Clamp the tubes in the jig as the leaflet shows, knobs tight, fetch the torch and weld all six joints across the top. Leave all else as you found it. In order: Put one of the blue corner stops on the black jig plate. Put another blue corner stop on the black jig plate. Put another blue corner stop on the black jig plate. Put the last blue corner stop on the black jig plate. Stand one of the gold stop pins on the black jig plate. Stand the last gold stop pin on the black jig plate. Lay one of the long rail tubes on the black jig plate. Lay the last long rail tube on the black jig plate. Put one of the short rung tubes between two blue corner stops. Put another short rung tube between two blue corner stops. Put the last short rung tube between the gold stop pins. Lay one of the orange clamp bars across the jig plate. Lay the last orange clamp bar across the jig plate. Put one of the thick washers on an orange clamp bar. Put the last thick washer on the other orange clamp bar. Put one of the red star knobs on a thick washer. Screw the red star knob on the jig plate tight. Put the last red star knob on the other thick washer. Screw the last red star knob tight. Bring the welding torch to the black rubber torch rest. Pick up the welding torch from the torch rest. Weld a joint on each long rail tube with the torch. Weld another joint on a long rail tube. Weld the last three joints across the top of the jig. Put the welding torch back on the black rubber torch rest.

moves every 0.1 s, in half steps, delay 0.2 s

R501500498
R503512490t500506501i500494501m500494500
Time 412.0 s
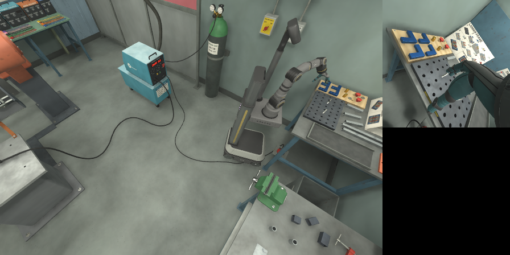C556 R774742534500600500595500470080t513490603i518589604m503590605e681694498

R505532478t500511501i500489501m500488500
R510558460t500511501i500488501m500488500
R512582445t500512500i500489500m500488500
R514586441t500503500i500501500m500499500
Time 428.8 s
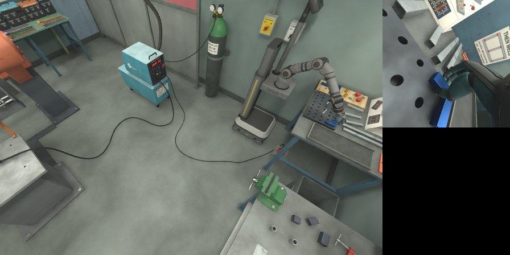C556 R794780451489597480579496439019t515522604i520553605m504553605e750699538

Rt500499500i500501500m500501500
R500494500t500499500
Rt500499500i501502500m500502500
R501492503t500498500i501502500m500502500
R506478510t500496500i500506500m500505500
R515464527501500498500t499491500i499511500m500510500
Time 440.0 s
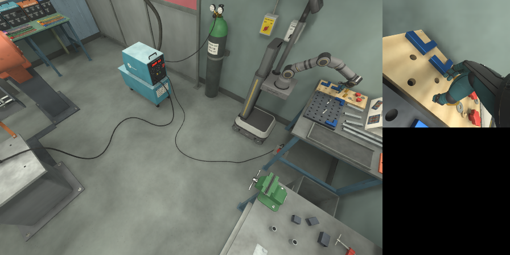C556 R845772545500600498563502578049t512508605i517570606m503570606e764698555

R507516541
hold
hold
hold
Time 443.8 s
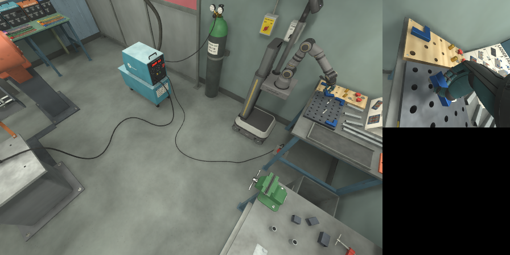C556 R796764524499600493600501506017t518523604i514554605m503551605e725680574

R354500404495568502500t497530487i504478491m501491496
R352500403495568502500
R356502401495568502500t495530487
R367510393493564501500
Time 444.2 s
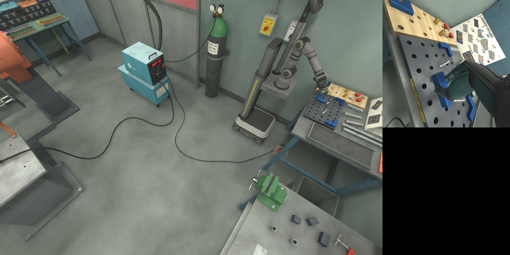C556 R774765509496600491596501471017t518523604i513554605m502551605e718680580

R386524388495558502500
R423538390495544502500
R461548401496528503500t496530487i503477490
R490546422
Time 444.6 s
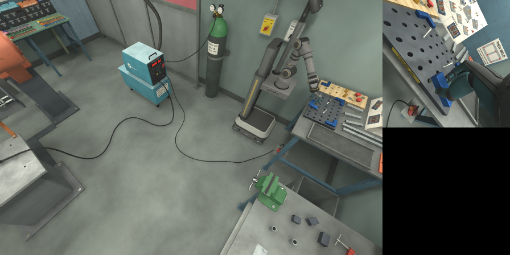C556 R757766495494599490584500445017t515523604i513554605m502552605e719680579

R507540442
R508526464i498479491m501487494
Rt505531488i497482492m501486494
hold
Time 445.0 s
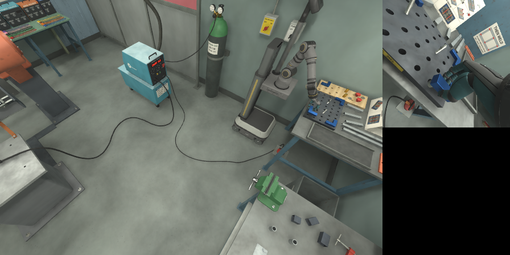C556 R754773484492599490578500438018t507522604i520551605m503554606e726681566

Rt509532487i496485493
Rt511532487
hold
hold
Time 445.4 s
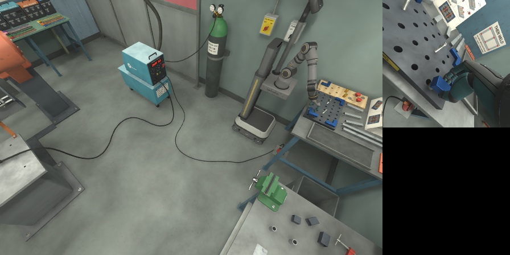C556 R755774482492599489578499438018t505521604i518550605m503553605e728681564

Rt510533487i496484493
hold
R502500501t511533486m500488495
hold
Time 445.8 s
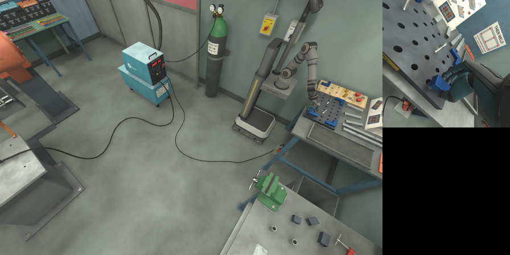C556 R755774482492599489578499438018t508521604i521550605m504553605e728681564

Ri496483492
hold
Rt508533486i495481491
hold
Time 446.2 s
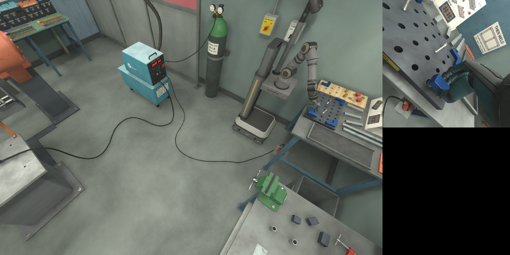C556 R755775482492599489578500438018t511521604i522551605m503553605e728681564

hold
R503500499496504500500
R505502498489508499500
R507504499485512499500t508533486i494480490
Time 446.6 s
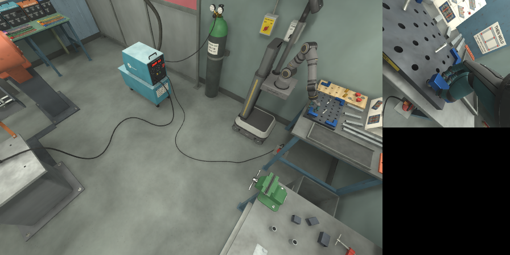C556 R755775482492599489578499438018t512520604i523551605m503553605e728681564

R505504498483512498500
R503504499488510498500
Ri500480491m501492496
R500504500t500533486i503481492m501494497
